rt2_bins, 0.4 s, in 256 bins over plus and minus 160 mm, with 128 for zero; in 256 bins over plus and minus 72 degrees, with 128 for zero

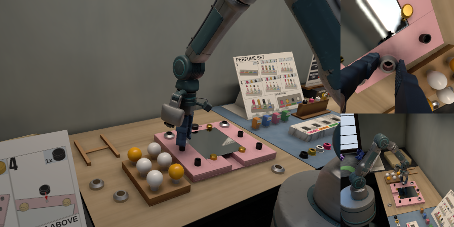R 484 184 69, -7 7 -100, -69 72 10, 39. Base. Camera -226 569 514, 83 -40 -39, -42 -91 4

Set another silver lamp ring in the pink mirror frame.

0 129 130 120 128 128 128 255 128 128 128
